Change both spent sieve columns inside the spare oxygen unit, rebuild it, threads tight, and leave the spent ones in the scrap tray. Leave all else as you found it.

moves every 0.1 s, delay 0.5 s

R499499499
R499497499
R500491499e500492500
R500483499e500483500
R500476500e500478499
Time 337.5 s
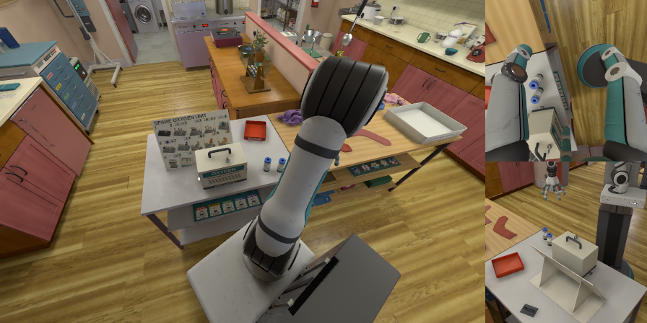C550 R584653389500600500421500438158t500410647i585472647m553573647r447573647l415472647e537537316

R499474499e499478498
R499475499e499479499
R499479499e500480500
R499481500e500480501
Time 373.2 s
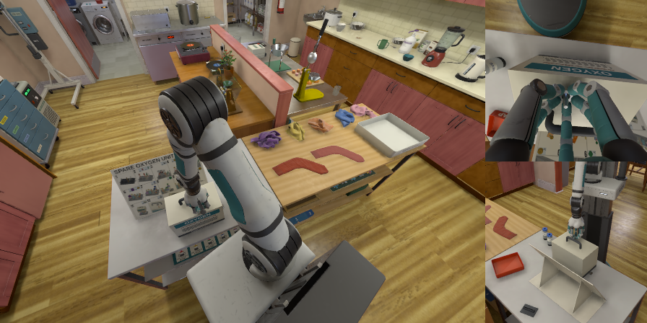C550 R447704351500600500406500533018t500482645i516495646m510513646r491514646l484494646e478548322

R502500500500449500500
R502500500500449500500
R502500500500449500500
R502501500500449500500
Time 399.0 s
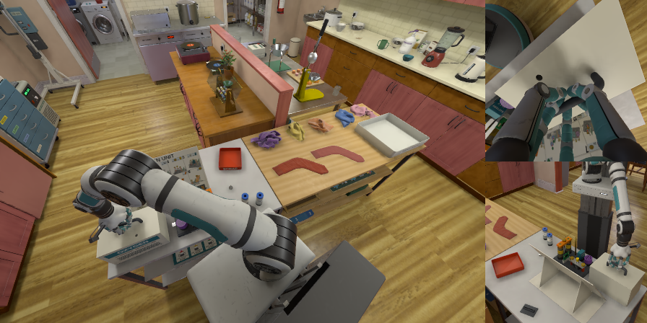C550 R365706327500600501460500592031t500484645i517497647m516523646r485523646l487498651e442578306

Rt500501501i499499500
Rt500501501i499500500l502500500
Ri499500500
hold
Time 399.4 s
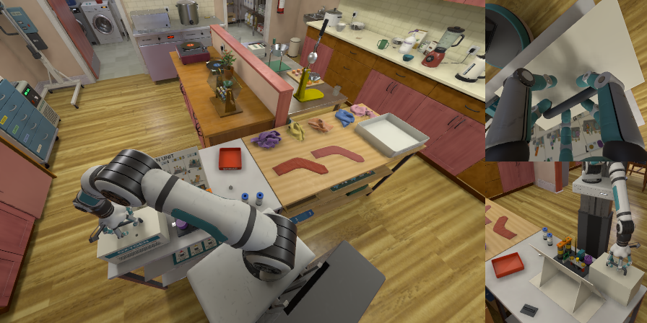C550 R365706327500600500460500592055t500463645i536491647m521528647r479528646l463491647e442578306

R502497500t500501500i499500500l501499500
R502492500
R501484500i498500499m499499500r501499500l503500499
R501475500500501500500t500504500i494501500m497496500r503496500l506501499
R505469501500504500500t500507500i495501500r505494500
R519471507500509500500t500504500i495501500m497496500r503496500l505501500
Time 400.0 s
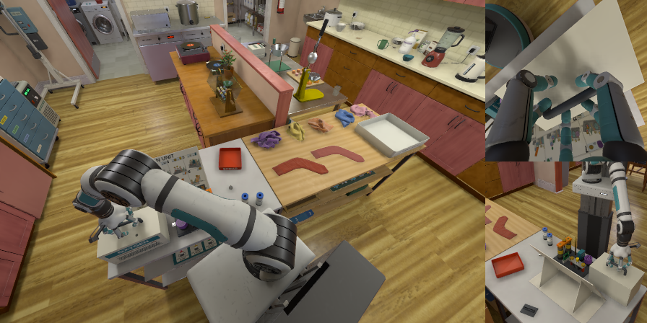C550 R365706327500600500460500592055t500464646i535490647m521528647r479529646l465490647e441578306

R532477514500514500500t500504500i495501500m497496500r503496500l504501500
R537484516499517500500t500504500r502497500l504501500
R536489515499518500500t500505498i492503497m495493497r505493497l508503497
R534492514500519500500t500500501i499500500m499499500r500499500l500501500
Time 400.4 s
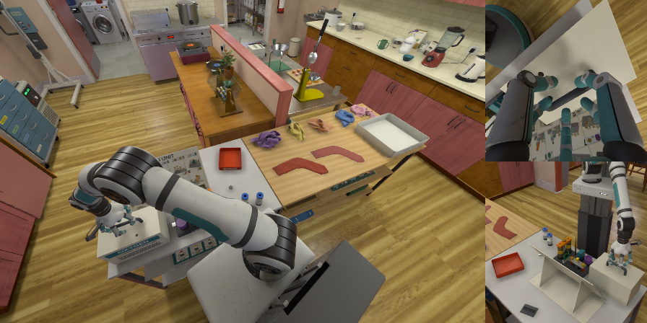C550 R365700327500600501461500592052t500466646i532490646m520527647r480528646l468490646e443575305

R534494514500519500500t500501500i497501499m499498499r501498499l502501499
R534496515500518500500t500508497i488504495m493490495r507490495l511503495
R535497515500518499500t500500501i501500501m501501501r499501501l499499501
R535497515500518499500t500498501
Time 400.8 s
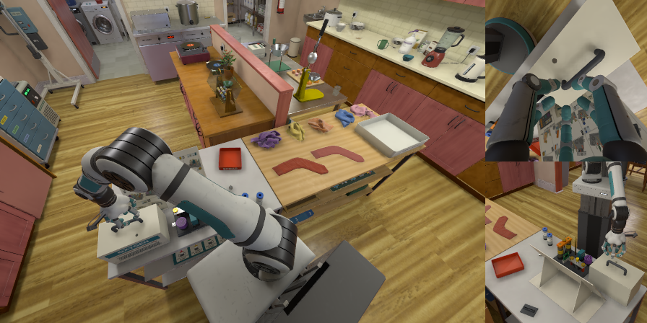C550 R376690332500600500479500598039t500472646i527491647m516522647r484522646l474491646e452563307

R534498514500519500500t500496502
R534499514501519500500
R535500515501518499500
R535501515500518499500
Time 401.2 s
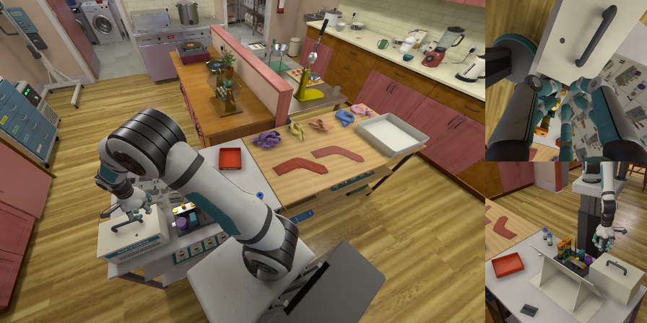C550 R390687339499600500507500600028t500476645i520493645m513517644r487517644l479493644e460555310

R534501515500518500500
R534501515500518500500
R535501514500519500500
R535502514500519500500
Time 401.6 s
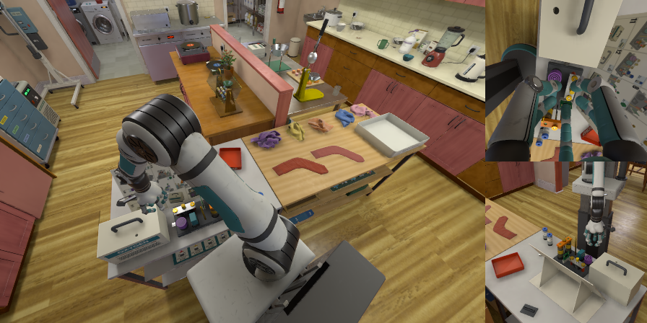C550 R405687345500600500535500594035t500474646i524492647m515520646r485520646l476492646e467550312

R534503514500518500500
R534504515500518500500
R534504515501518499500
R534504515501518499500
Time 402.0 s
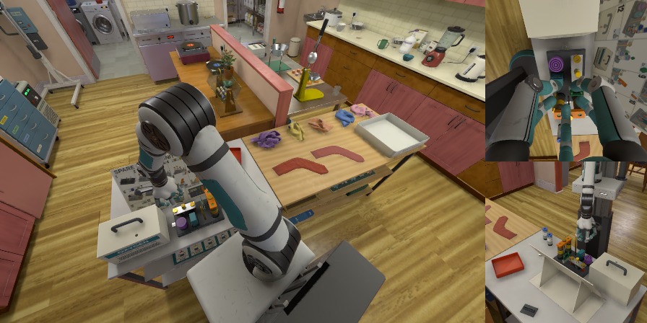C550 R419688352500600500560500580035t500474647i524492647m515521647r485520646l475492646e474547315

R535505514500518500500
R535506514500517500500
R534507514500514500500
R526507511500509500500
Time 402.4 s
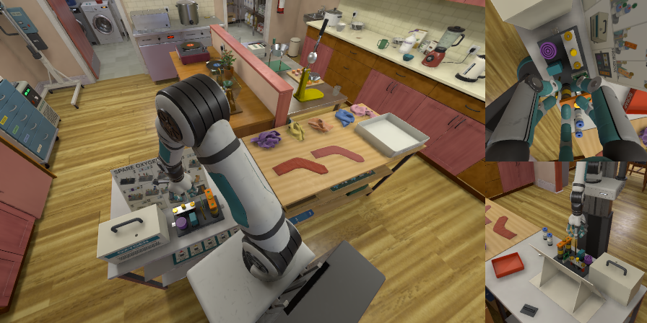C550 R434689358500600499580501560035t500474647i524492647m515521647r485521646l475492646e480545318

R517505507501507500500
R509503503501519499500
R503500500500534499500
R501499500500541500500
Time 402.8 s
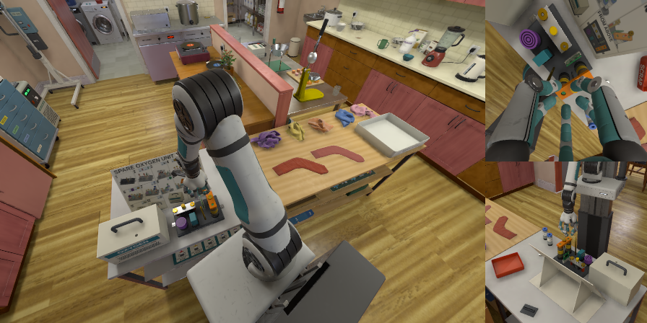C550 R448692365500600500593500536035t500474647i524492647m515521647r485521646l475492646e485544322

R501499500500542500500
R501499500500542500500
R501499500501540500500
R501499499501527500500
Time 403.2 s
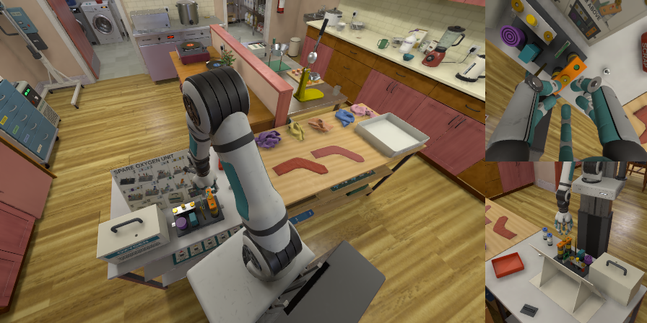C550 R456695368500600500599500516035t500474647i524492647m515521647r485521646l475492646e488545325

R501499499500513500500
hold
hold
R501506499
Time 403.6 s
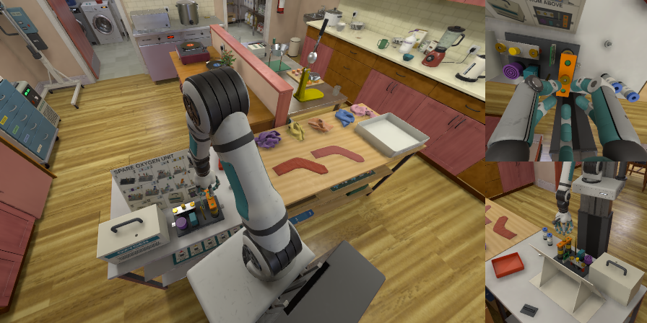C550 R456695368500600500589500455035t500474647i524492647m515521647r485521646l475492646e488545326

R501515499
R500525499
R500532499
R501528499
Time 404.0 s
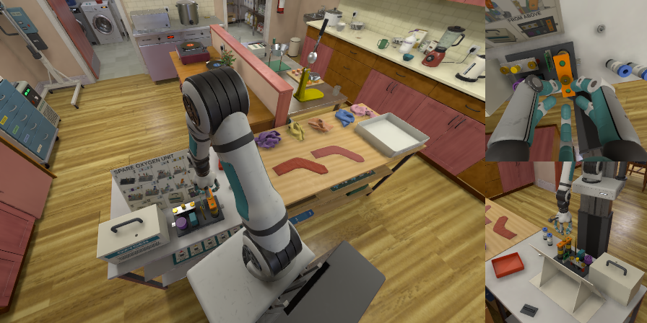C550 R456695368500600500574500433035t500474647i524492647m515521647r485521646l475492646e488545325

R502519499t500502500i498500500m499499500r501499500l501500500
R502511499t500505500i495501500m497496500r503497500l504501500
R502506500t500505500r503496500
R501502500t500505500i495502500m497496500r503496500l504502500
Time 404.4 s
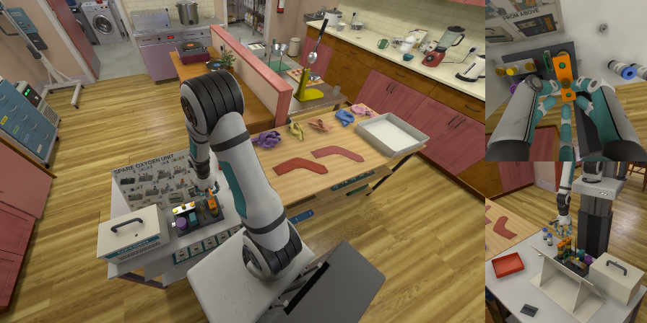C550 R456701368500600500575500433035t500474647i524492647m515521647r485520646l475492646e484549330

Rt500505500i495502500m497496500r503496500l504502500
Rt500505500i495502500m497496500r503496500l504502500
Rt500501500i494502500m500500499r500500499l504501500
Rt500501499i498501499m498498499r501498499l501500500
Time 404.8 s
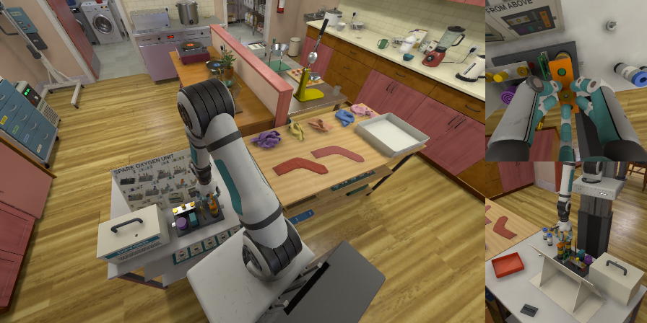C550 R456711368501600500575499434032t500476647i523492647m514519647r486520646l476492646e480555335

Rt500509495i488504492m492489493r508489493l510503494
Rt500516491i478507485m486481487r514481487l520506487
Rt500521488i472509480m482476481r518476481l527508482
R501499499500499500500l526508482
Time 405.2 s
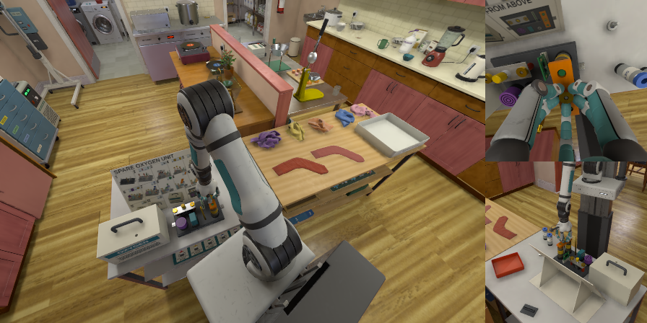C550 R456711368500600500575500434023t500482647i518494647m512516648r488516647l481494647e480555335

R501499499500493500500
R501498499500483500500
R501498499500468501500l525508483
R501498499500457501500
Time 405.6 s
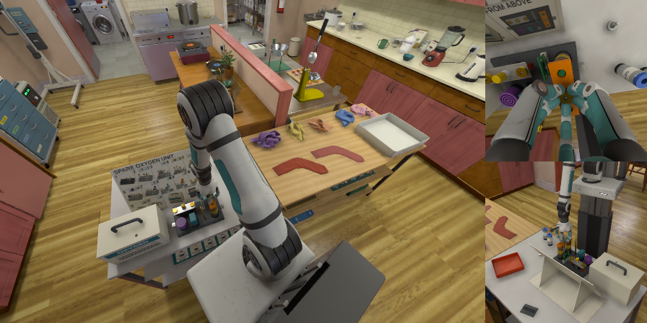C550 R456712368500600500575500434019t500483646i516495646m511514646r489515646l483495646e480555335

R502498499500468500500i472504482m487475482r522481482l523513483
R502498498500487500500i472500482m490474482r525484482l522517483
Ri473497483m493473483r528486482l521520483
hold
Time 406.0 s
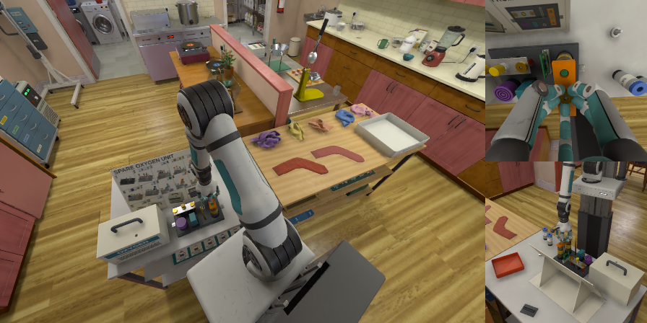C550 R456712368500600500586500448019t500483646i516497646m509515646r487513646l484493646e480555335

R502498498500497500500t500519488i472496483m494473483r528487482l520520483
R501498499500480500500t499518489i473496483m493474484r526487483l519519484
R502498499500460500500i473499484m490477485r522486485l519515486
R502498500500451500500t499517490i477508485m481484486r513481487l520503488
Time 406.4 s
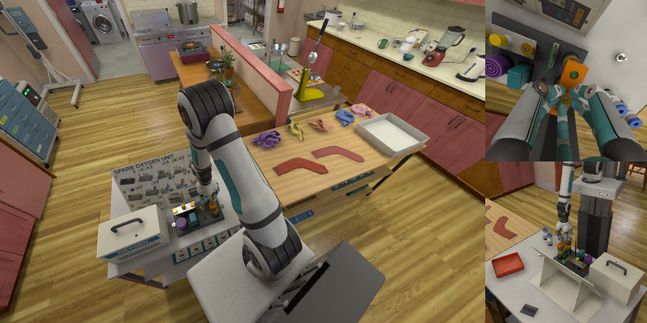C550 R456712368500600500598500482019t500484646i516501646m505517646r484510646l485490645e480555335

R502498502500449500500i480514486m476489487r505479489l517494492
R501498502500449500500i481516486m474491487r503478489l517490493
R501498501500448500500i481516486m475490486r504478488l518491492
R501499500500448500500t500516490i480514485r509479486l521494489
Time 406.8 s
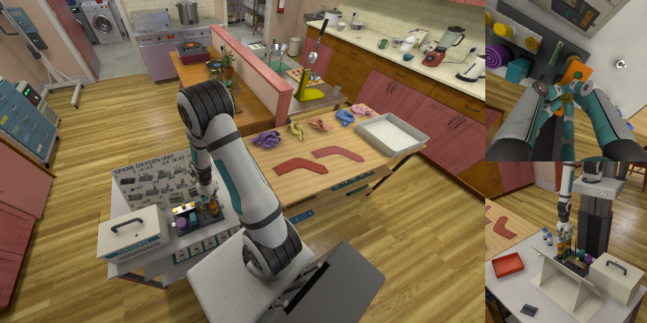C550 R456712367500600500600500503020t500484646i513488646m517508646r497518645l484503644e480555335

R502499500500449500500m482486486r513481486l522499487
R503499500500449500500i479509486m485484487r516483486
R503499500500449500500r517483486l522503487
R503499500500449500500
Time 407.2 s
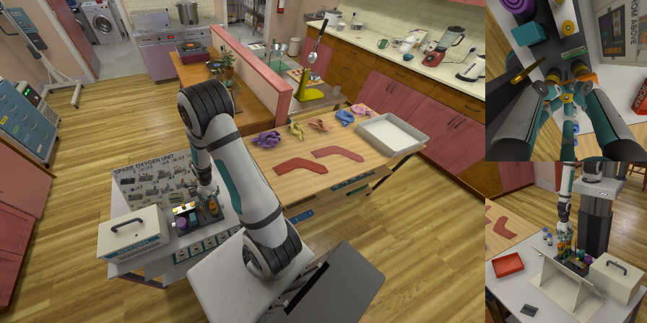C550 R456711368500600500570500572019t500483646i514491647m514511647r492516647l483499646e480555335

R502499500500449500500
R502499500500449500500i480510486m484485487l522501487
R502499501500449500500
R502499501500449500500
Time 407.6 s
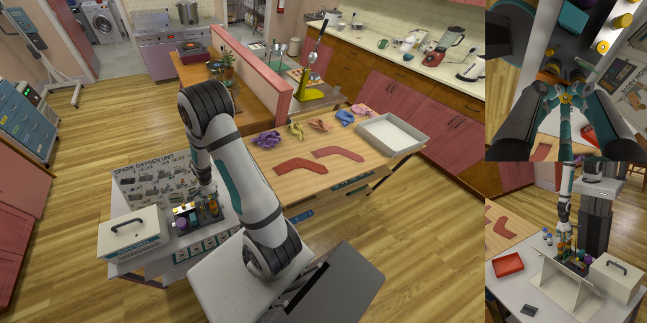C550 R456711368500600500499500600019t500483646i515494646m510514646r488514647l482495646e481555335

R502499501500449500500
R501499501500449500500l523500487
R501499501500449500500
R501499501500449500500
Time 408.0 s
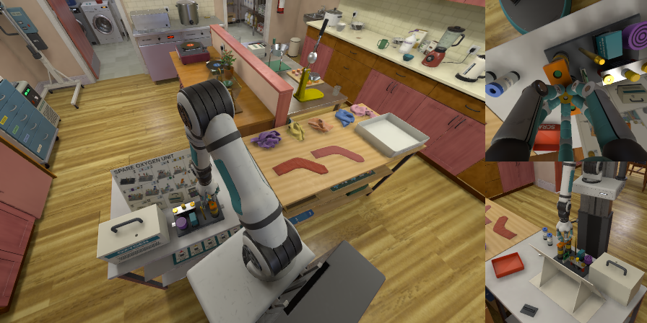C550 R456711367500600500429500571019t500483646i515494646m511513646r489515647l482495646e480555335

R501499501500449500500
R501499501500449500500
R501499501500449500500i480510486r516482485l523499487
R500499500500448500500
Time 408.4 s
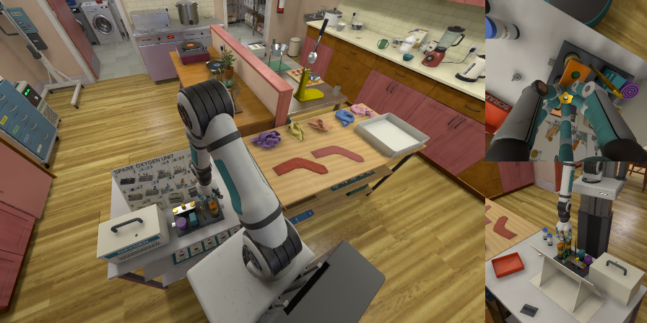C550 R456711367500600500400500501019t500483646i515494646m510514646r489515647l482495646e480555335

R500499500500448500500
R500499500500449500500
R500499500500449500500
R500499500500449500500t500516491i481509487m486485488r516484486l521501488
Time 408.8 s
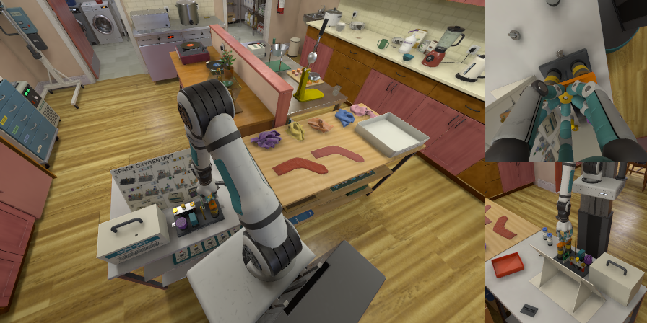C550 R456711368500600500428500431019t500483646i515494646m510514646r489515647l482495646e480555335

R500499500500463500500t500508496i490505494m492493495r508492494l511500495
R501499499500484500500t500499500i499500500m499500500r500499500l501500500
R501499499i501500500m500501500r499500500l500499500
R501499499500501501500l500499500
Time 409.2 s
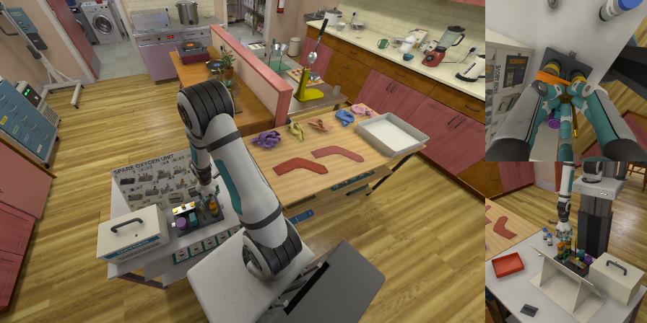C550 R456711368500600500498500400019t500483646i515494647m510514646r489514647l483494646e480555335

R500498499500502501500t500500499i500500499m500500499r500501499l500499499
R501497499500502500500t500499499i501500499m500501499l499499499
R501498499500515500500t500496499i504499499m502503499r498504499l496498499
R501498499500536500500t500496500m502504499r498503500l496498500
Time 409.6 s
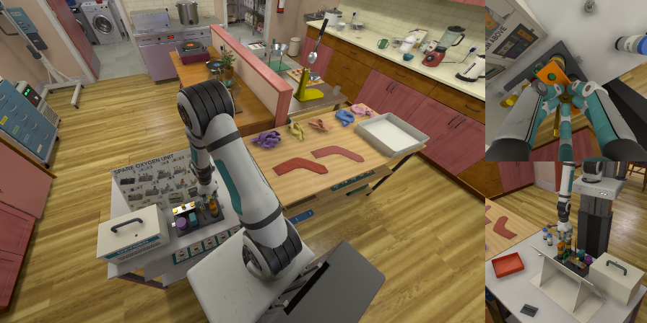C550 R456711368501600500540500408022t500481647i516493647m511515647r488515647l481495646e480555335

R501499500500548500500m501503500l498499500
R501499500500551500500i502500500l500500501
R501499500500552500500
R501499500500553500500l500500501
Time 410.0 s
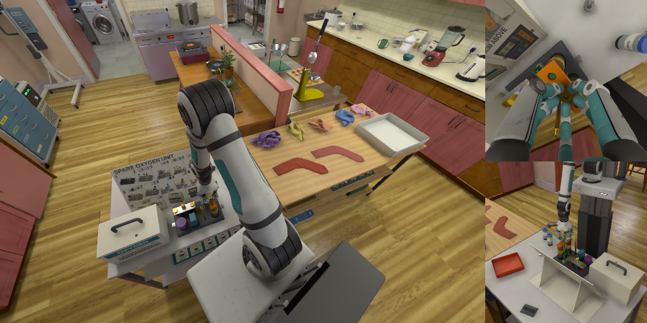C550 R456711368500600500536500407025t500480646i518493647m512516647r487516646l480494646e481555335

R501499500500552500500
R502500500500552500500
R502500500500552500500
R501499499500552500500r500501500
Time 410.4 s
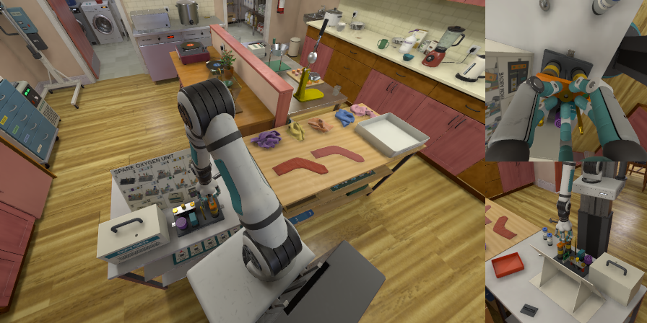C550 R456710368500600500466500406031t500476646i522492646m514519646r486519646l477493646e481554335

R501499499500552500500
R501499500500552500500
R501499500500552500500
R501499500500552500500
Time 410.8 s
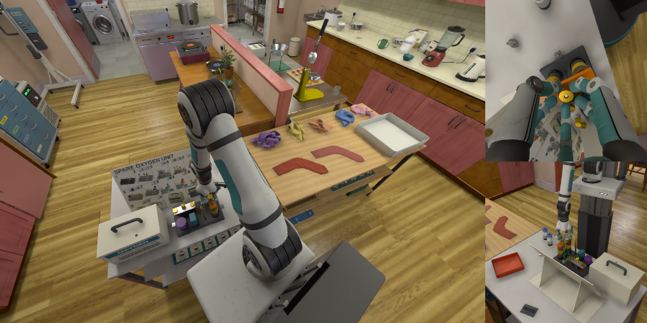C550 R456711368500600500409500459031t500476646i522492646m514519646r486519646l477493647e481555335

R501499499500552500500
R501499500500552500500
R502499500501552500500
R502500500501552500500
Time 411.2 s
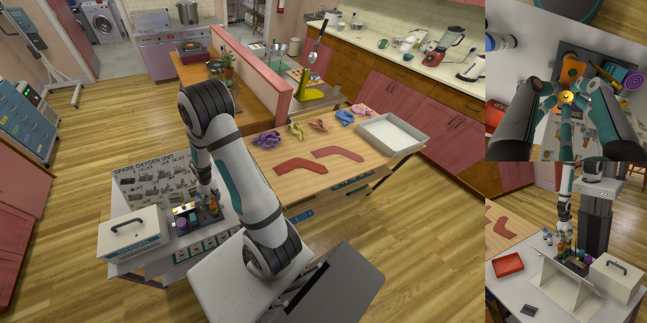C550 R456710368500600500406500535032t500476646i522492646m514519646r486520646l477493647e481555335

R501500499500552501500
R501499499500552501500
R501499500500552500500
R501499500500552500500
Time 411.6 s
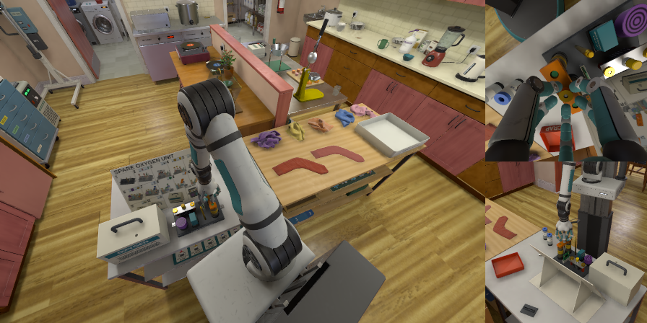C550 R456710368500600500459500591032t500476646i522492646m514519646r486520646l477493647e481555335

R501500500500552500500
R502500499500552500500
R502500499500552500500
R501500500500552500500
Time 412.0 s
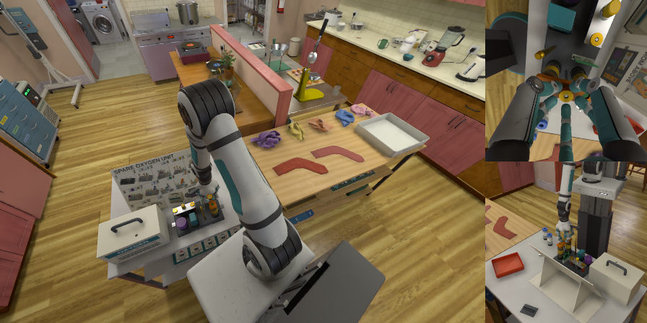C550 R456710368500600500536500593032t500476646i522492646m514519646r486520646l477493647e481554335

R501500500501552500500
R501500500501552500500
R501500499500552500500
R501500499500546501500t500502500i499501500m499498500r501498500l503501500
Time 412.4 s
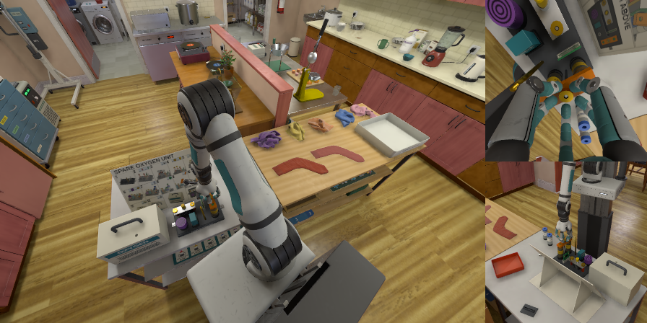C550 R456711367500600500592500540032t500476646i522492646m514519646r486520646l477493647e480555335

R501499500500527500500t500504500i496502500m497496500r503496500l505502500
R502499500500509500500t500504500l505502500
Rt500505500i496502500m497496500r503496500l505502500
Rt500504500i496502500m497496500r503496500l501500500
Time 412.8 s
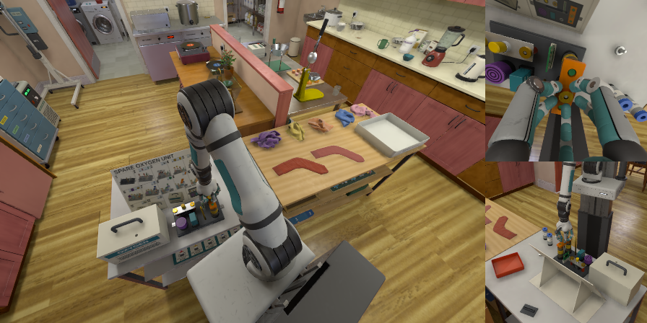C550 R456711368500600500593500463032t500476646i522492646m514519646r486520646l477493647e480555335

Rt500499500i495501500m500500499r503496500l501500499
Rt500504498i494502497m496494497r504495497l508502496
R501500500500493500500t500511494i487504491m491488491r509489491l517505491
R501500500500474500500t500513494i485505490m490486491r510487490l518506490
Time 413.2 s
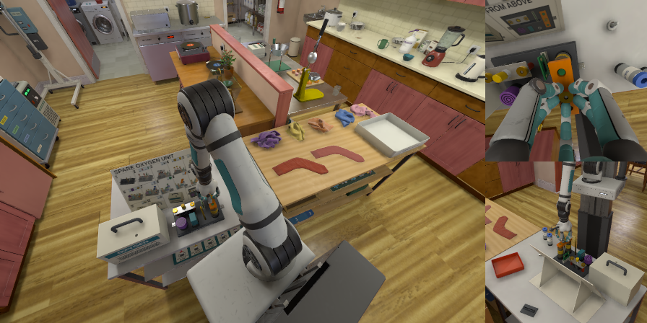C550 R456711368500600500575500434024t500480646i519494646m512516647r488516647l481494647e480555335

R501499500500456500500
R501498499500449500500t500512494i485505491m490486491r510487491l518506490
R501499499500447500500t500514492i482506489m488483488r512484488l521507487
R501499500500447500500t500515491i480506487m487481486r513482486l523507486
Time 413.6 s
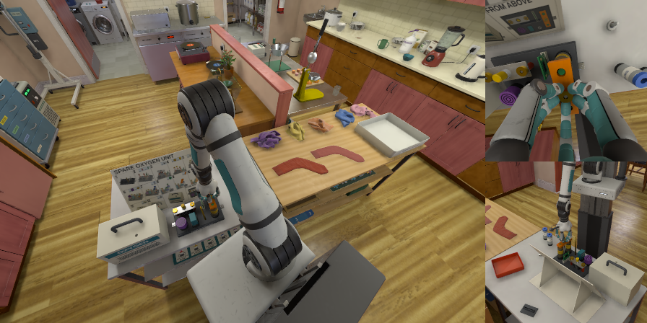C550 R456711368500600500576500435021t500481647i517494647m511515647r489515647l482494647e480555335

R501498500500448500500
R501499500500448500500
R501499500500447500500i480507487
R502498500500447500500
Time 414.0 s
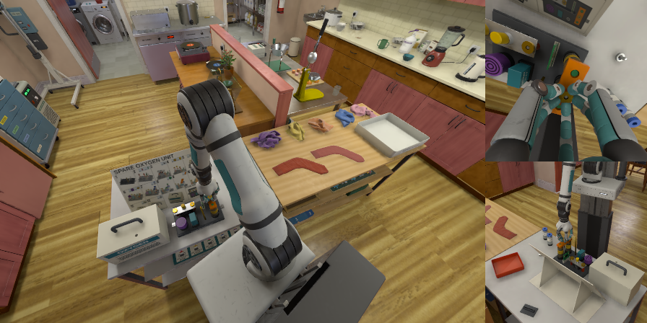C550 R456711368500600500600500494020t500482646i517495646m510515646r489514646l483495647e480555335

R502498500499448500500
R501499500499448500500
R501498500500447500500
R501498499500447501500
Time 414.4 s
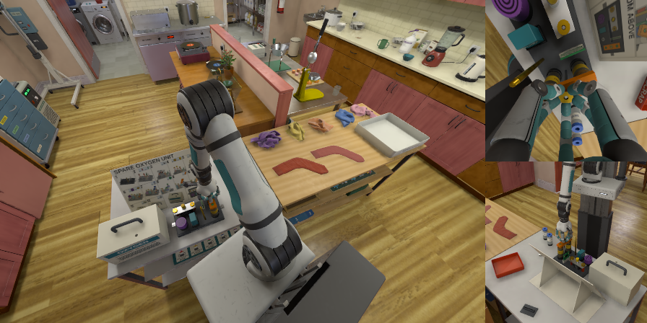C550 R456711368501600500574499567019t500482646i516494646m511514646r490514646l483495647e480555335

R501499500500448500500
R502498500500448500500
R501498500500447500500
R501499500500447500500t500515491m486482486r513483487l523505486
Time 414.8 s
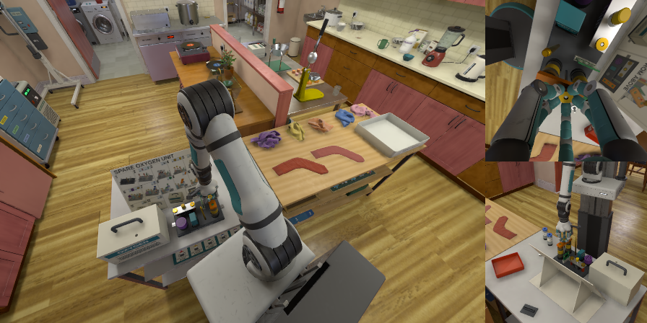C550 R456711368501600500504500600019t500482646i517495646m511514646r489514646l483495647e480555335

R502498500500448500500
R501498500500448500500
R501499500500447500500
R501498500500447500500
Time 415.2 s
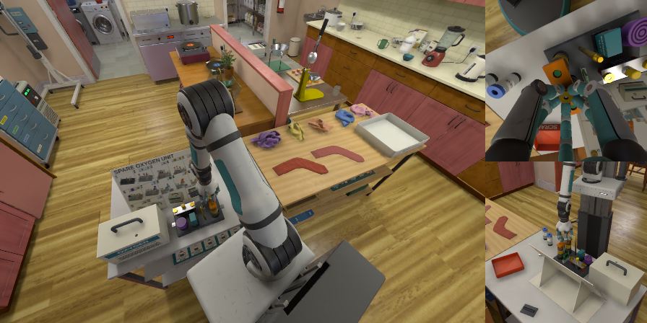C550 R456711368500600500431500573019t500482646i517495646m511514646r490514646l483495647e480555335

R501498500500448500500
R501499500500448500500
R501498500500447500500
R501498500500447500500
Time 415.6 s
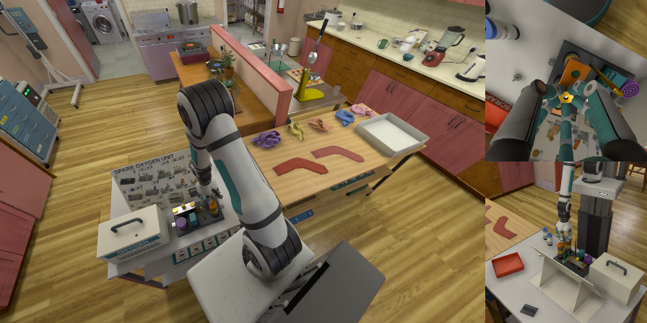C550 R456711368500600500400500502019t500482646i517495646m510515646r490514646l483495647e480555335

R501499500500448500500
R501498500500448500500
R501498500500447500500
R501499500500449500500t500513493i483505490m489484489r511485489l519505489
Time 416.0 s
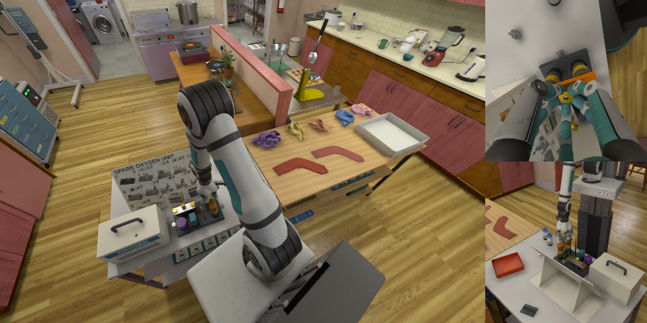C550 R456711368500600500429500430019t500482646i517495646m510515646r490514646l483495647e480555335

R501498500500466500500t500506497i492502496m495493496r505493496l508502496
Rt500499500i501500500m500500501r500500501l500499500
Rm500501500r500501500
R501498500500501500500m500500499r500500499l500500499
